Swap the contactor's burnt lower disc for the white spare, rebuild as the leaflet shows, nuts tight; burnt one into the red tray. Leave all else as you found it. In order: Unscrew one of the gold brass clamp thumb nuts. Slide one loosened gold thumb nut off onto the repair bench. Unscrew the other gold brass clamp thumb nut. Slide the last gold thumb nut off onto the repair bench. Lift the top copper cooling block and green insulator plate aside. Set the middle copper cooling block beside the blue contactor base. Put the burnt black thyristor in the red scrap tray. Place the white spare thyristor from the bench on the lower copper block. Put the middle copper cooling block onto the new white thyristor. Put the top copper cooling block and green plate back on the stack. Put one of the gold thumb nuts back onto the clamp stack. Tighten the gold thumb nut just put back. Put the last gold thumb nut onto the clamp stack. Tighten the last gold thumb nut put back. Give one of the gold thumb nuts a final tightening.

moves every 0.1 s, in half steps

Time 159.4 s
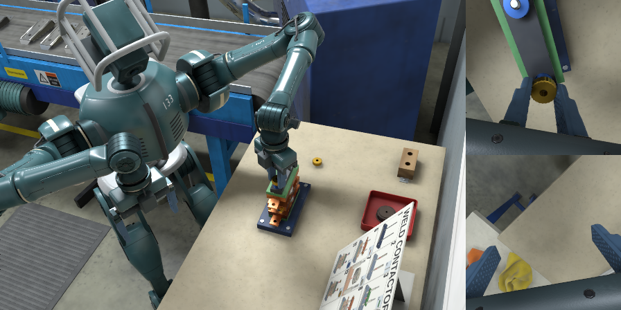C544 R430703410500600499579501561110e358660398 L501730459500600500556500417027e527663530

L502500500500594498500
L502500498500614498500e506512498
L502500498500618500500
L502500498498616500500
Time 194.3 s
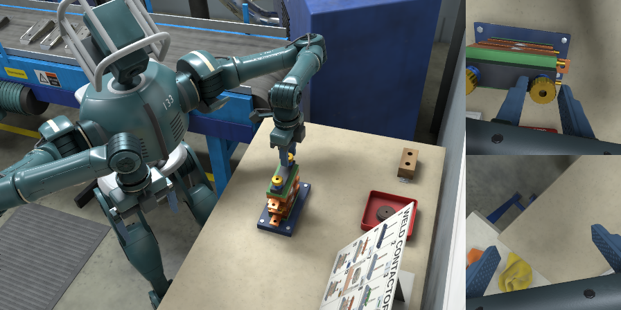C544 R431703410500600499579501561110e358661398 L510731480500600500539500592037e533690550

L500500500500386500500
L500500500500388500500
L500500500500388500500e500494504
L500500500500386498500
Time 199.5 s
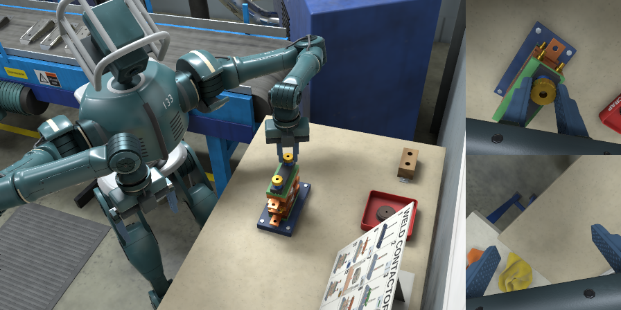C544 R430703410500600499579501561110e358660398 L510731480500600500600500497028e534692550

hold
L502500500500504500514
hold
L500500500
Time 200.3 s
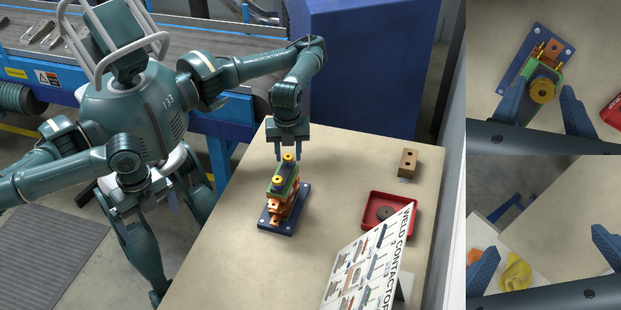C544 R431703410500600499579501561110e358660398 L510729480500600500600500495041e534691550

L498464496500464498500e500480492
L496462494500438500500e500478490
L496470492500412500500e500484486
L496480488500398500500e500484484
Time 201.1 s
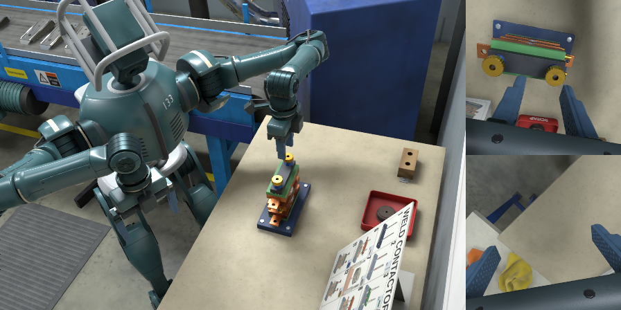C544 R430703410500600499579501561110e358661398 L508718475501600500535500594041e534684543

L490492478500394500500
L490494478500392500500
L490498478500394500500
L490500478500392498500e496480480
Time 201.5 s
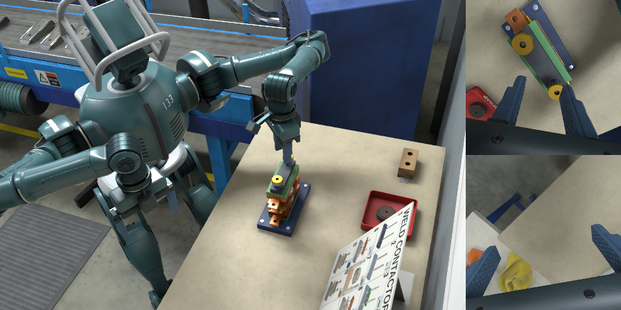C544 R430703410500600499579501561110e358660398 L506717470500600501456500590041e534681538

L490500478498392498500e496480484
L490502480498392500500e496486484
L490506480500392500500e496486482
L490510480500394500500e496488482
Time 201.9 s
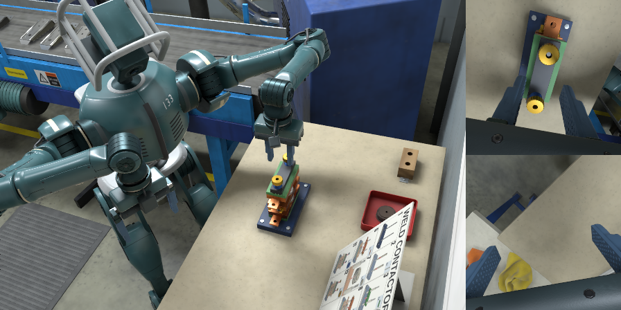C544 R431703410500600499579501561110e358660398 L504718466500600500404500529041e533677534

L490510480500394500500e496488484
L492514482500392500500e494486484
L492516484500394498500
L494518486500396498500
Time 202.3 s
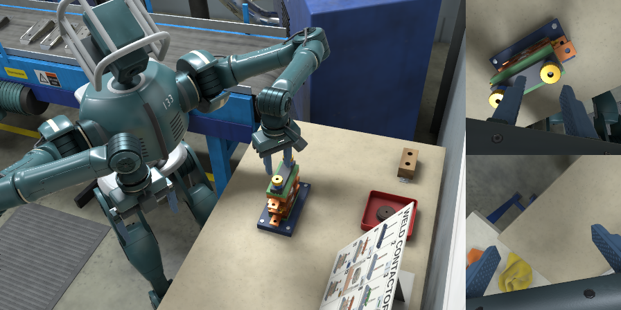C544 R430703410500600499579501561110e358660398 L502721461500600500413501451041e532674530

L496520488498400500500
L498526494500418500500
L498534496500450500500
L498534498500474500500
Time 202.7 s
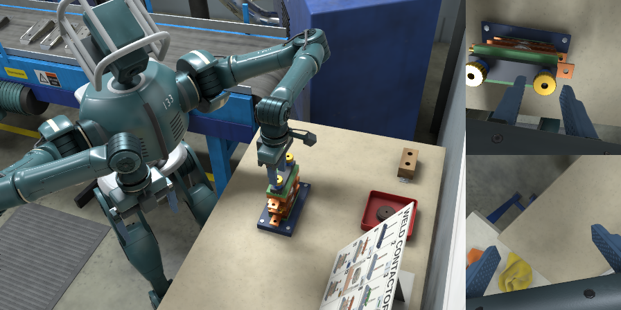C544 R430703410500600499579501561110e358660398 L502727459500600500456500410041e532675529

L498526500
L500516500
L500508500
hold
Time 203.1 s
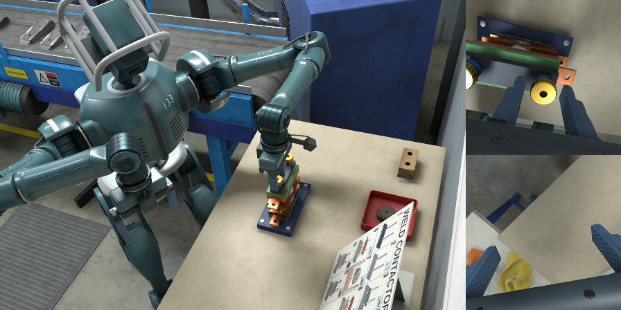C544 R430703410500600499579501561110e358660398 L501731459500600500459500409041e532677529

hold
hold
L500500500500500500460
L500500500500500500460
L500500500500500500462
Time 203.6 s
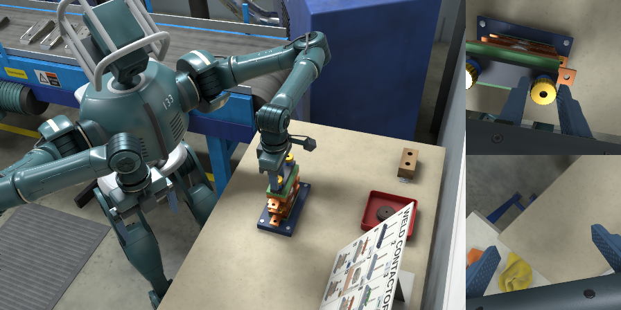C544 R430703410500600499579501561110e358660398 L501731459500600500459500409029e532677529

hold
hold
hold
L502500500500524500500e500498502
L502500500498570498500
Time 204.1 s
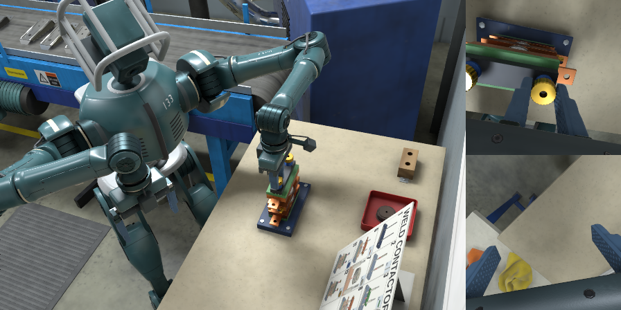C544 R430703410500600499579501561110e358660398 L501731459500600500453500412027e532677529

L502500500498602498500
L502500500500610500500e502506500
L502500500500612500500
L502500500500612500500
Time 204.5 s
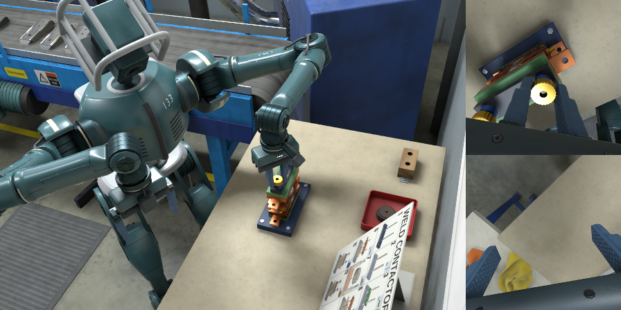C544 R430703410500600499579501561110e358660398 L501731459500600499404500471027e533678529

L502500500500612498500
L502500500500610498500
L502500500500612498500e500504500
L502500500500614498500
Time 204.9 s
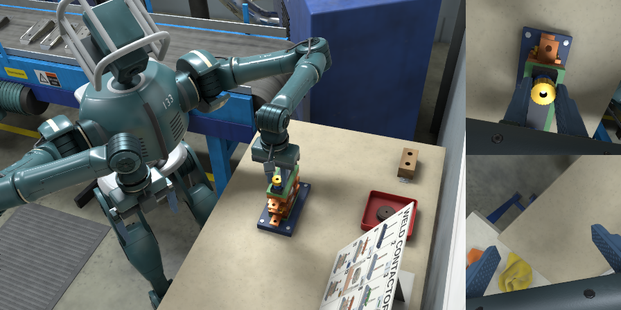C544 R430703410500600499579501561110e358660398 L501731459500600499414501552027e533681528

L502500500500614498500
L502500500500612498500
L502500500500612498500e502506500
L502500500500612500500
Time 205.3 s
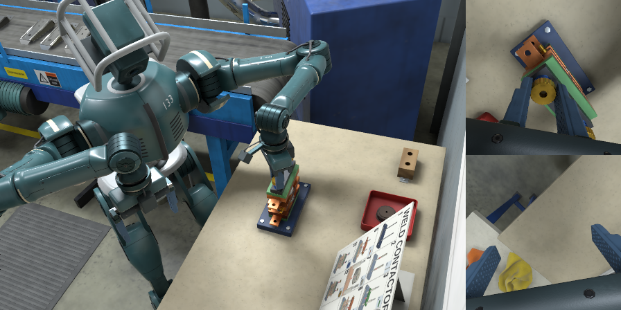C544 R430702410500600499579501561110e358660398 L501731459501600499482501598027e534683528

L502500500500612500500
L502500500500612500500e500506498
L500500500500614500500
L498500502500614498500
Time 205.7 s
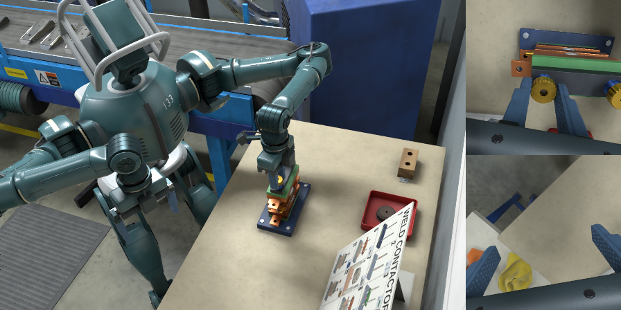C544 R431703410500600499579501561110e358660398 L502731459500600499561500579027e534685528

L500500502500612498500
L500500502502614500500e500502498
L502500502502588500500
L502500502502542500500
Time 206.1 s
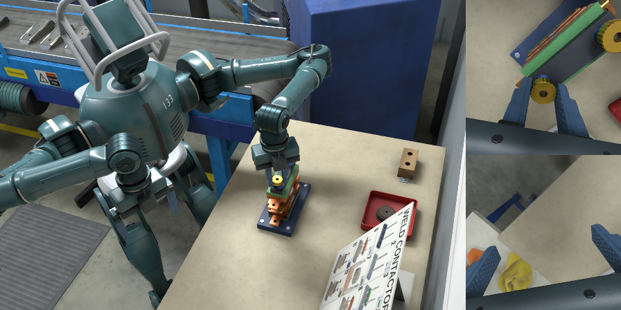C544 R430703410500600499579501561110e358660398 L501731459500600499599500515028e534686527

hold
L502502500500504498500
hold
hold
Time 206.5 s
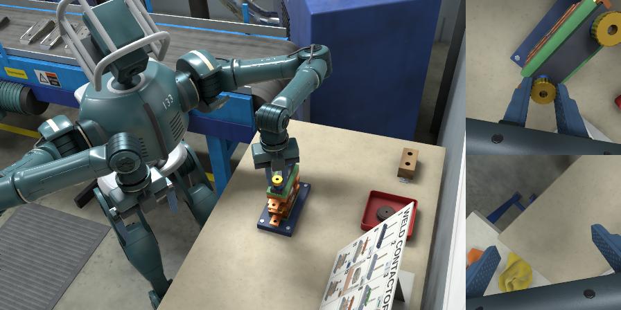C544 R430703410500600499579501561110e358660398 L501731459501600499599499510027e534686527

L502502500500502500514
hold
hold
L500500500
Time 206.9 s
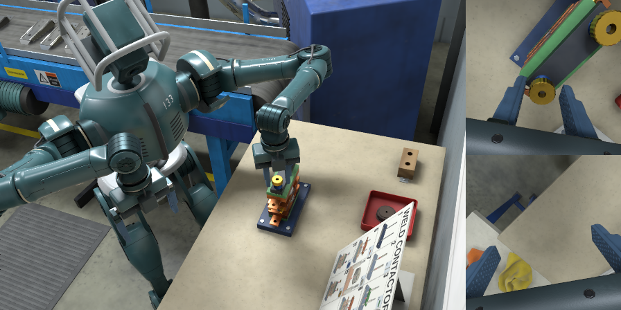C544 R431703410500600499579501561110e358660398 L502731459501600499600500510041e534686527

L498494500
L500484500
L502472502500498500500
L502458506500496500500
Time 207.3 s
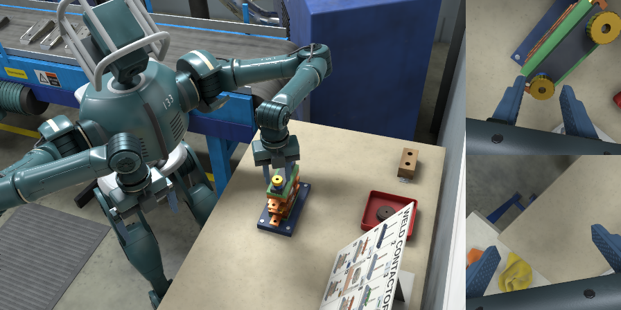C544 R431703410500600499579501561110e358660398 L502728460501600499600499510041e534685527

L508448520500488500528
L517440540500472500500
L525440558500462500500
L529444569500458500500
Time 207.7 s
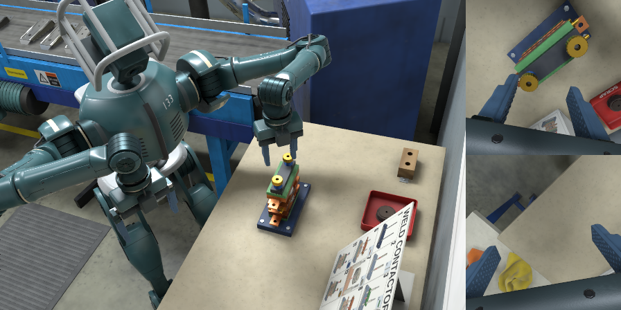C544 R430703410500600499579501561110e358660398 L505715468501600499596499528063e534681535

L531448575502454500500
L533450577502454500500e493494576
L533454579500456502500
L531460577500458502500
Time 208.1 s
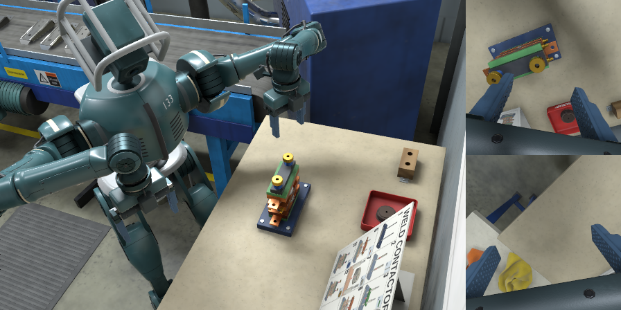C544 R430703410500600499579501561110e358660398 L512704485501600499581500559069e532680551

L529468570502462500500e481492566
L527474560502468500500e475480568
L521478550500478500500e473478556
L515486536500488500500e479486540
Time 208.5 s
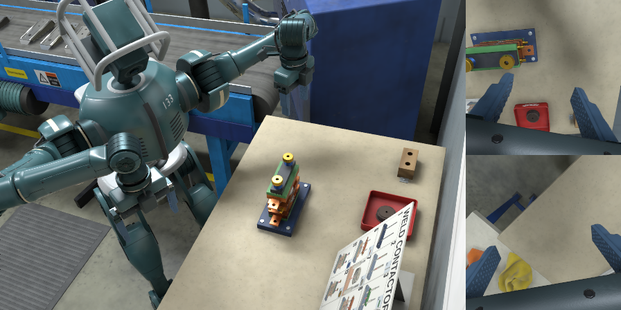C544 R430703410500600499579501561110e358660398 L518698498501600499564500577069e527678565

L510492522e488494526
L504498510e494498512
hold
L500500500500500500500
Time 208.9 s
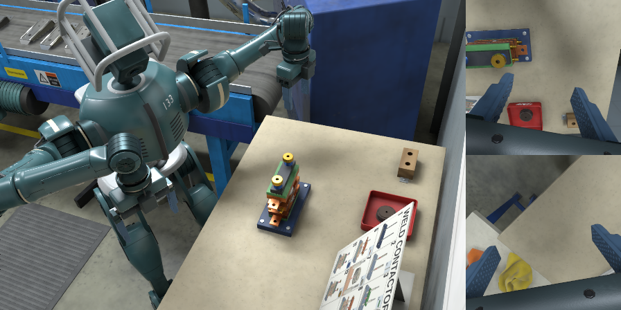C544 R430703410500600499579501561110e358661398 L519697502501600499563500578069e525677569

hold
hold
hold
hold
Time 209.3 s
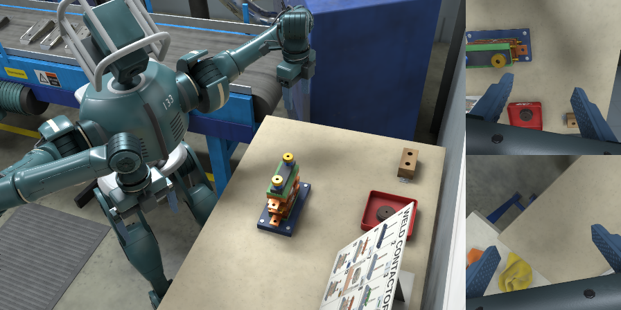C544 R430703410500600499579501561110e358661398 L519697502501600499562500578069e525677569

hold
hold
hold
hold
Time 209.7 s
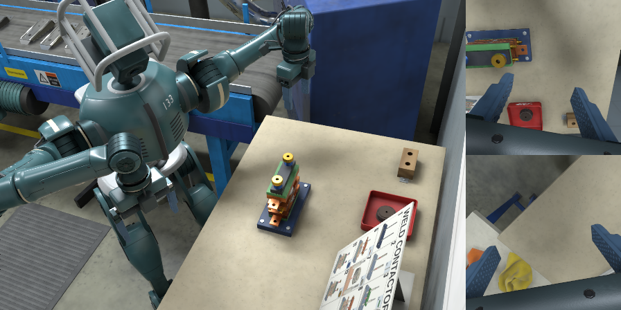C544 R430703410500600499579501561110e358661398 L519697502501600499563500578069e525677569

done
